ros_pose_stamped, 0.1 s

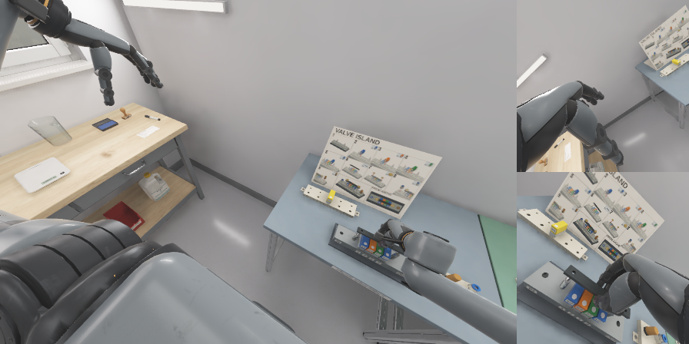R 540 -213 118, 1 -1 -100, 100 -2 1, 15, tips 17 31 123, 25 62 124, 6 62 124, -14 43 56. L 330 509 553, 0 0 -100, -100 0 0, 96, tips 17 13 122, 29 -106 123, 6 -107 125, -18 -107 121. Base. Camera 119 41 720, 58 35 -73, 51 -86 0
right_pose: {position: {x: 0.5404, y: -0.2128, z: 0.1177}, orientation: {x: 0.713, y: 0.701, z: 0.000, w: 0.005}}
right_gripper: {position: 0.0148}
right_thumb: {thumb_x: 0.0169, thumb_y: 0.0308, thumb_z: 0.1233}
right_index: {index_x: 0.0249, index_y: 0.0621, index_z: 0.1243}
right_middle: {middle_x: 0.0056, middle_y: 0.0621, middle_z: 0.1242}
right_ring: {ring_x: -0.0135, ring_y: 0.0426, ring_z: 0.0564}
left_pose: {position: {x: 0.3298, y: 0.5089, z: 0.5526}, orientation: {x: 0.707, y: -0.707, z: 0.000, w: 0.000}}
left_gripper: {position: 0.0960}
left_thumb: {thumb_x: 0.0169, thumb_y: 0.0127, thumb_z: 0.1219}
left_index: {index_x: 0.0291, index_y: -0.1060, index_z: 0.1235}
left_middle: {middle_x: 0.0056, middle_y: -0.1069, middle_z: 0.1246}
left_ring: {ring_x: -0.0180, ring_y: -0.1070, ring_z: 0.1210}
base: {forward: 0.0000, left: 0.0000, turn_left: 0.000}

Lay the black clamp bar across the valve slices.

right_pose: {position: {x: 0.5399, y: -0.2125, z: 0.1140}, orientation: {x: 0.713, y: 0.701, z: -0.001, w: 0.009}}
right_gripper: {position: 0.0004}
right_thumb: {thumb_x: 0.0188, thumb_y: 0.0482, thumb_z: 0.1176}
right_index: {index_x: 0.0248, index_y: 0.0540, index_z: 0.1221}
right_middle: {middle_x: 0.0056, middle_y: 0.0542, middle_z: 0.1208}
right_ring: {ring_x: -0.0134, ring_y: 0.0423, ring_z: 0.0567}
left_pose: {position: {x: 0.3295, y: 0.5090, z: 0.5527}, orientation: {x: 0.707, y: -0.707, z: 0.000, w: 0.000}}
